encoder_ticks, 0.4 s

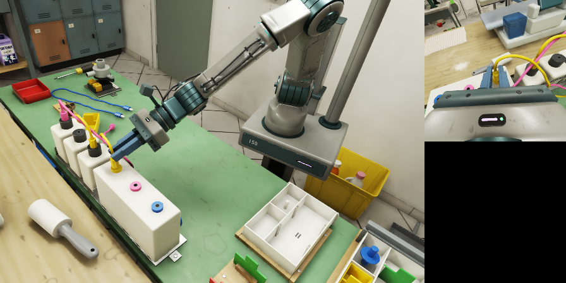R joints -16 32 -46 115 -23 -25 46, 659 -243 1035, 81 -39 -45, -46 -88 -7, 13. Torso joints 494. Camera 1013 182 1502, -70 -35 -62, -51 86 9
1866,2414,1525,3352,1786,1764,2571,13,494

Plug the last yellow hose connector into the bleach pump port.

1878,2458,1538,3353,1805,1739,2573,13,493
